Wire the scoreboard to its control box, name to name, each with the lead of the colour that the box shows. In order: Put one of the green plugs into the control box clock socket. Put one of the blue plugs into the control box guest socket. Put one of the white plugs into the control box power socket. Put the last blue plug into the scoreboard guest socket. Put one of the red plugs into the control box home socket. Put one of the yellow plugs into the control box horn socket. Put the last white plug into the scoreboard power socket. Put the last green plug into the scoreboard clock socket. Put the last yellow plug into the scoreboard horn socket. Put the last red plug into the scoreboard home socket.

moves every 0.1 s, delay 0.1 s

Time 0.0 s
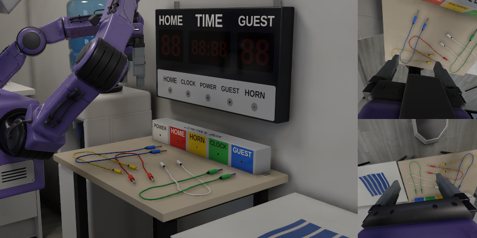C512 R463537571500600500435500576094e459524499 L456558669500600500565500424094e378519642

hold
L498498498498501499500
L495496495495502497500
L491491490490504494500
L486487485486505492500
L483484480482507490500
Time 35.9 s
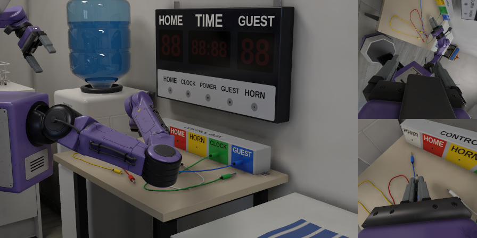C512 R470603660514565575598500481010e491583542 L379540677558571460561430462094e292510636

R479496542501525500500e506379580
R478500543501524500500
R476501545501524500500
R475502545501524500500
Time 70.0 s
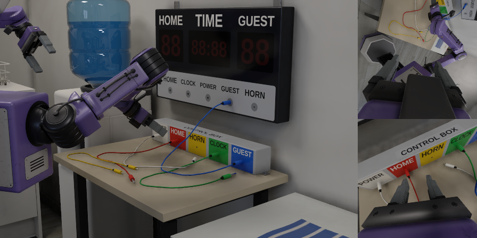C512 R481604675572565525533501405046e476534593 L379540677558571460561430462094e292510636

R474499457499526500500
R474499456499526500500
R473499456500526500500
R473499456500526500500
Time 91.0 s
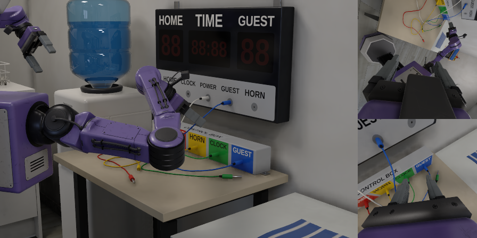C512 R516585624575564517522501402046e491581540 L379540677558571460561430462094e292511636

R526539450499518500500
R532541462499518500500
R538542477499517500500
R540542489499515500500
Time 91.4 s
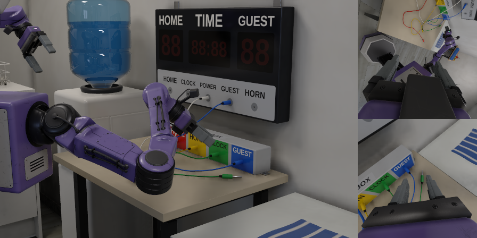C512 R526599609577564501501500400046e483594530 L379540677558571460560430462094e292511636

R534535497499512500500
R526526500500509500500
R516515501
hold
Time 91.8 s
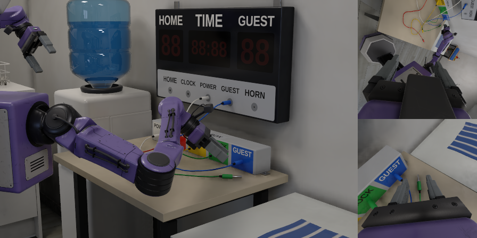C512 R535608608576564492490500400046e484595532 L379540677558571460561430462094e292511636

hold
hold
hold
R500505500500500500484
R499511500
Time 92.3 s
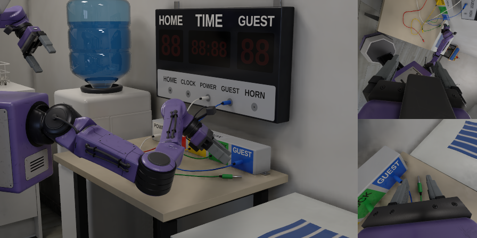C512 R537609608576564492489500401046e484595532 L379540677558571460561430462094e292511636

R499520500500501500500
R499526500
R500528500
R500526500500501500500
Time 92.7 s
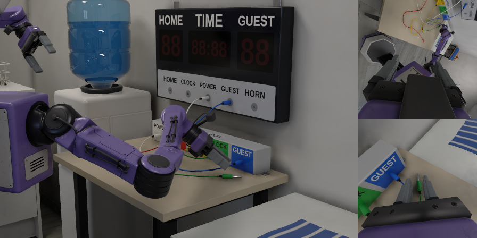C512 R536615608576564491488500401030e483596532 L379540677558571460561430462094e292511636

R500521500
R499515500
R499509500
hold
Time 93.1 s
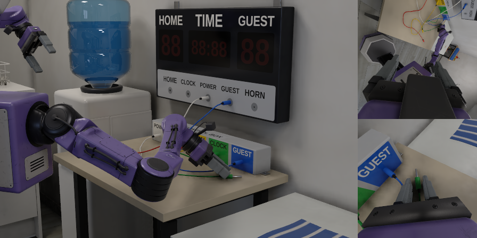C512 R536622608576564490487500401030e482599531 L379540677558571460561430462094e292511636

hold
hold
hold
R500500500500500500470
hold
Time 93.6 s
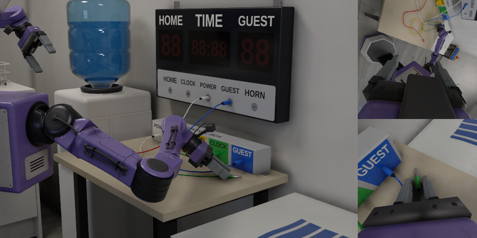C512 R536622608576564490487500401030e482599531 L379540677558571460561430462094e292511636

hold
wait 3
R500493500
R499486500500499500500
R495473499500497500500
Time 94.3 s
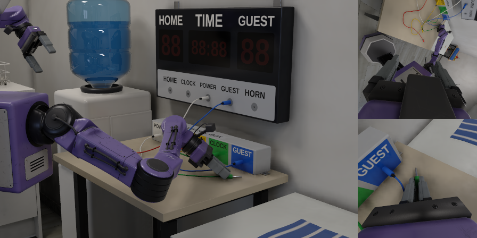C512 R536622608576564490487500401013e482598531 L379540677558571460561430462094e292511636

R488462498500495500500
R476455495500492500500
R465453492500490500500
R455453491500488501500
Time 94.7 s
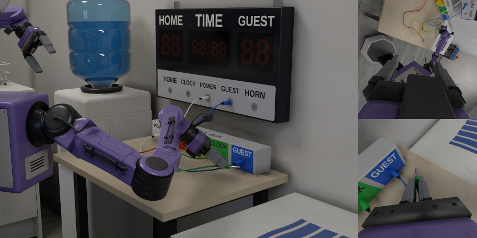C512 R532610607576565495494500400013e481597529 L379540677558571460561430462094e292511636

R450454492499487502500
R450458501499486503500
R452463513499486503500
R457469531500485501500
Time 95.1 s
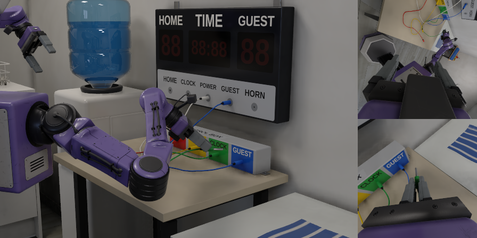C512 R517596606575566506508500400013e482593527 L379540677558571460560430462094e292511636

R461474547500485499500
R464477558500485497500
R466479563500485497500
R466480565501485498500
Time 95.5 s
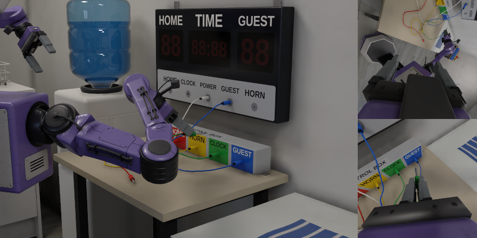C512 R505588620574565518524499403013e490581538 L379540677558571460561430462094e292511636

R466480565501485499500
R467479565501485500500
R467479565501485500500
R466480566501485501500
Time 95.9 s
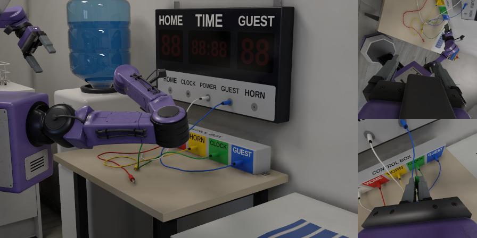C512 R494581640571564529538499408013e493561553 L379540677558571460561430462094e292511636

R466481567501484501500
R470482567501485501500
R478484567501486501500
R494487566501489501500
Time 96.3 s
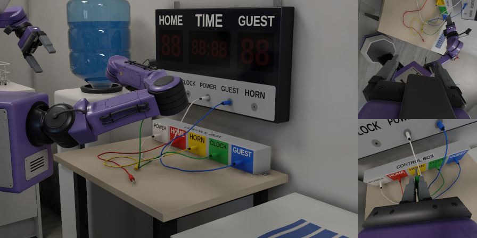C512 R485576658567564538551499414013e491549565 L379540677558571460561430462094e292511636

R509490566501491501500
R522493564501493500500
R529495560501495500500
R530497550
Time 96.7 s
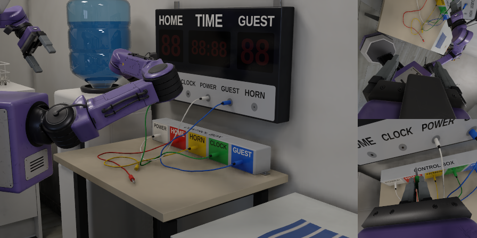C512 R486572680561565545560499420013e487544581 L379540677558571460561430462094e292511636

R527498540501498500500
R521499526
R515499516
hold
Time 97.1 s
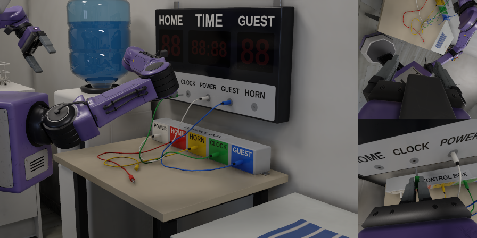C512 R493572692560565547562499421013e485544586 L379540677558571460561430462094e292511636

hold
hold
hold
hold
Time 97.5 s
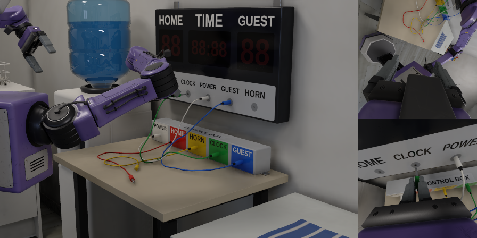C512 R495572694560564547562500421013e484544587 L379540677558571460561430462094e292511636

R503500502
R506500504
R510500507
R513500509
R514500511
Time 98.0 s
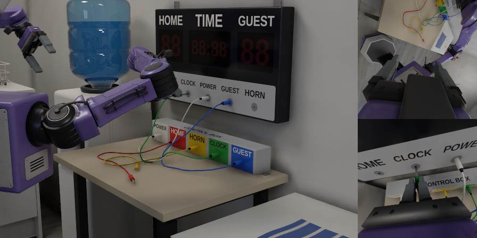C512 R497572695560564547562500421013e484545589 L379540677558571460561430462094e292511636

R515500511
R515501511501500498500
R516501512
R517502513503500497500
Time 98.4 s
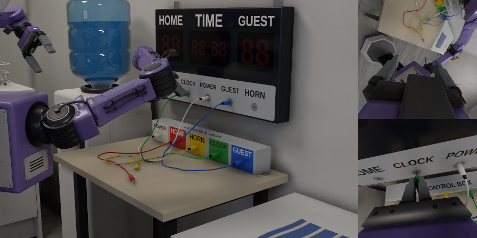C512 R501572698560565547562500421013e483545591 L378539677558571460560430462094e292511636

R519502514503499496500
R519502514
R517503512
hold
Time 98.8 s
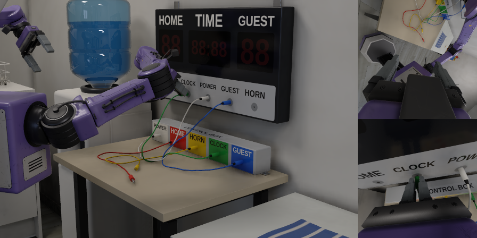C512 R503572700561563548562500422013e483546592 L378539676558571460560430462094e292511636

hold
hold
hold
R505501503501500500500
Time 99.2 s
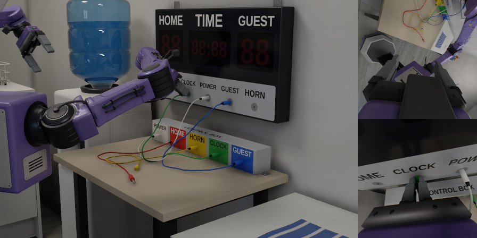C512 R503572700561563548563499422013e483546592 L378539676558571460560430462094e292511636

R501500500500500501500
R499500499
hold
R499500500500501501500
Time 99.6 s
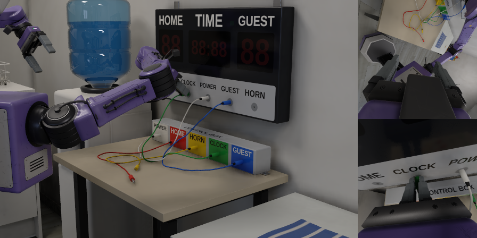C512 R503572700560564548563500422013e483545591 L379540677558571460561430462094e292511636

hold
hold
hold
hold
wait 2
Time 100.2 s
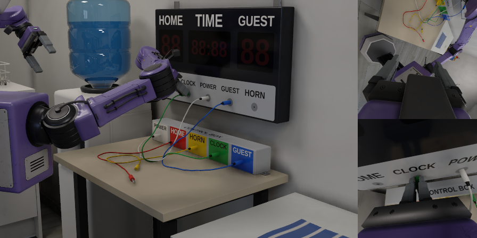C512 R503572700560564548562500422013e483545591 L379540677558571460561430462094e292511636

hold
hold
R498500499499500501517
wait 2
R500499500500500500500
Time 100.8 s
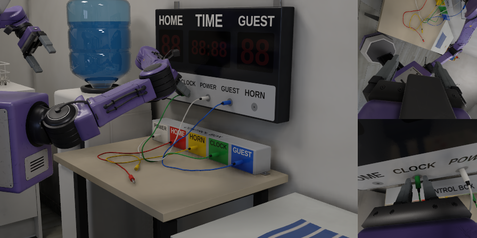C512 R503572700560564548562500422030e483545591 L379540677558571460561430462094e292511636

hold
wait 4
R495497495500502500516
R488494490500504500500
R478489480500509500500
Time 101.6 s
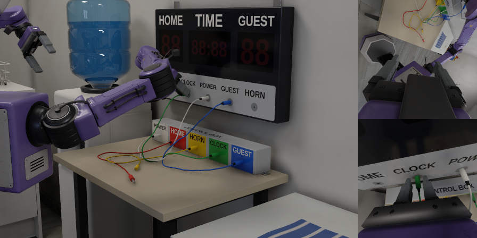C512 R503571700560564547562500421041e483545591 L379540677558571460561430462094e292511636

R471486472500513500500
R470487466500518500500
R473490464500521500500
R479495463500524500500
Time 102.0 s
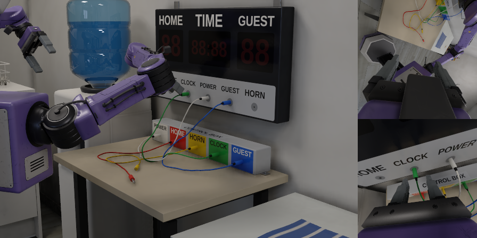C512 R495568692565564540552500415046e482541590 L379540677558571460561430462094e292511636

R483498463500526500500
R484503464499526500500
R484506465499526500500
R483511467499526500500
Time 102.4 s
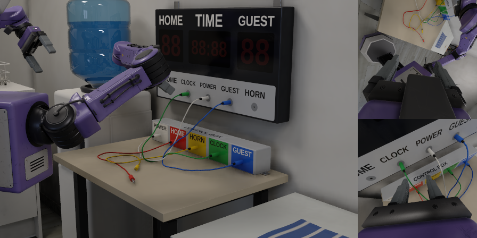C512 R489567680574564520526500403046e477533591 L379540677558571460561430462094e292511636

R483515469500527500500
R482518470500527500500
R482519471500527500500
R481519471500526500500
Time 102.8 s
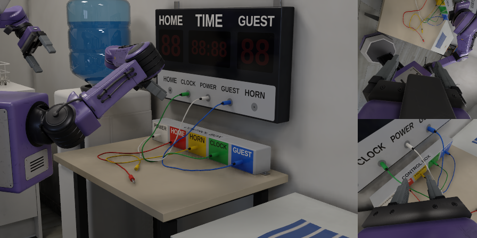C512 R483572670577564498497500400046e472530594 L379540677558571460561430462094e292511636

R481520471499526500500
R480520472499526500500
R480520472499526501500e485492511
R479520472500526501500e484491510
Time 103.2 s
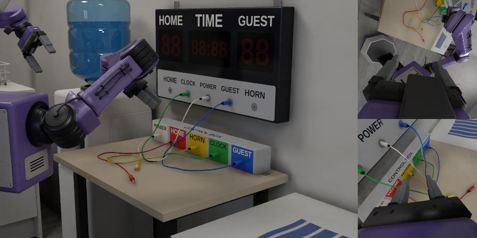C512 R478577662574564479473500404046e469528597 L379540677558571460561430462094e292511636

R479519472500526500500e484490508
R479519472500526500500e486492508
R479519472500526500500e488494507
R479519473500526500500e490496506
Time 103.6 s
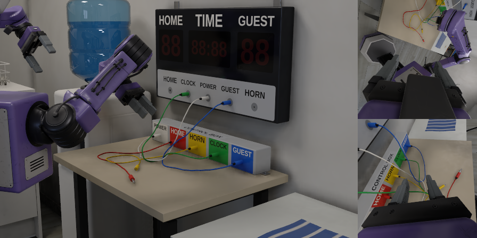C512 R471584652564564457444500417046e463525600 L379540677558571460561430462094e292510636

R479519473500526500500e492498505
R478519473500526501500e495499504
R479520474500526501500e498500502
R482521475500526501500e502503502
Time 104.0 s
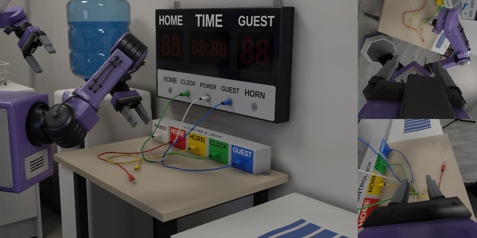C512 R465590644552564443426500433046e462525601 L379540677558571460561430462094e292511636

R487524477500526500500e507507501
R494527479500526500500e515513499
R500529482500525500500
R505531484500525500500
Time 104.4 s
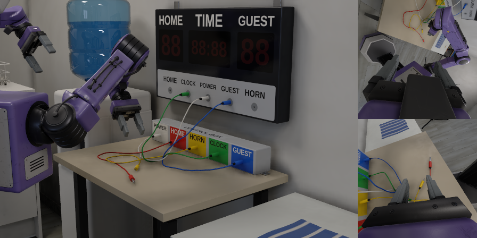C512 R461597637534564431410500456046e463526602 L379540677558571460560430462094e292510636

R507530486500523500500
R507525489500519500500
R505518492500514501500
R503510495500509500500
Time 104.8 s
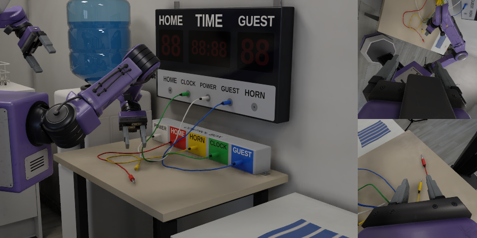C512 R463607632514564424402500482046e473535600 L379540677558571460561430462094e292510636

hold
hold
hold
hold
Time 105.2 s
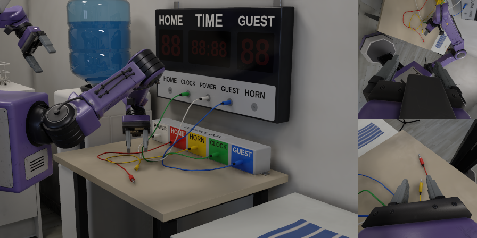C512 R463609631509564424401500488046e474536599 L379540677558571460561430462094e292510636

hold
hold
R500500500
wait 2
R500505500500500500484
R500511499
R499520498
R499526498501500501500
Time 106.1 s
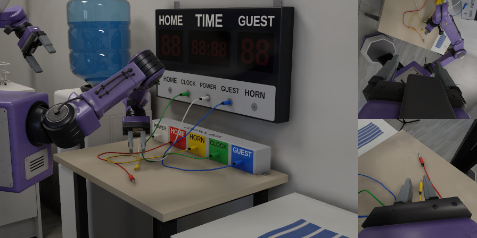C512 R463611631509564424401500488030e475538600 L379540677558571460561430462094e292510636

R499529498
R500527499
R500521499
R500515500500501500500
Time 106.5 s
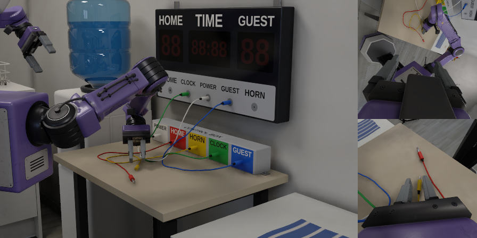C512 R463618631509564424401500488030e476543601 L379540677558571460561430462094e292510636

R500509500
hold
hold
hold
